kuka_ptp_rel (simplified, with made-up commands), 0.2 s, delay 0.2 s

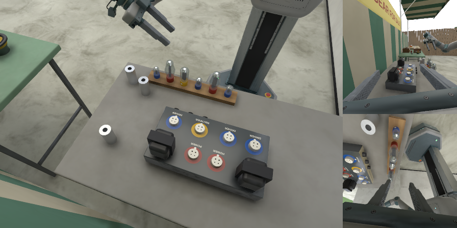R joints 41 52 -11 101 -64 115 -50, 487 -335 241, -22 69 -69, -97 -19 13, 59. L joints 31 40 4 82 117 -83 125, 661 339 253, 32 -94 -7, -94 -33 11, 128. Torso joints 652. Base. Camera 1045 -38 701, -47 -25 -85, -44 90 -2

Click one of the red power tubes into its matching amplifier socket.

R: PTP_REL {A1 10.09, A2 -1.79, A3 -14.86, A4 4.13, A5 -3.73, A6 -0.12, A7 -6.61}
